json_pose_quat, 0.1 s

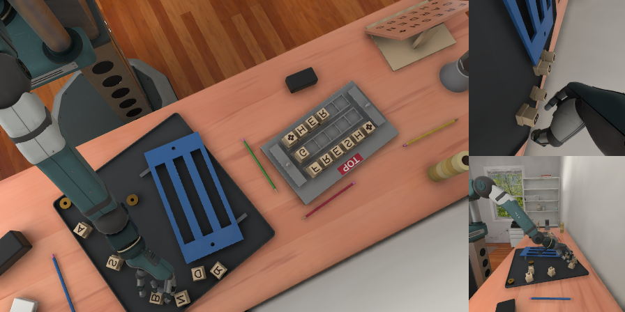R 7 759 808, 48 63 -62, -78 63 3, 29, tips 15 16 124, 15 78 125, 7 43 74. Base. Camera -207 768 1849, -10 -22 -97, -90 44 0
{"arm": {"position": [0.007, 0.759, 0.808], "rotation": [0.388, -0.382, 0.814, 0.203], "gripper": 0.029, "thumb": [0.015, 0.016, 0.124], "index": [0.015, 0.078, 0.125], "middle": [0.007, 0.043, 0.074]}, "base": [0.000, 0.000, 0.000]}

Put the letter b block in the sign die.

{"arm": {"position": [0.007, 0.759, 0.806], "rotation": [0.389, -0.381, 0.813, 0.205], "gripper": 0.021, "thumb": [0.015, 0.023, 0.124], "index": [0.015, 0.073, 0.125], "middle": [0.007, 0.043, 0.073]}}
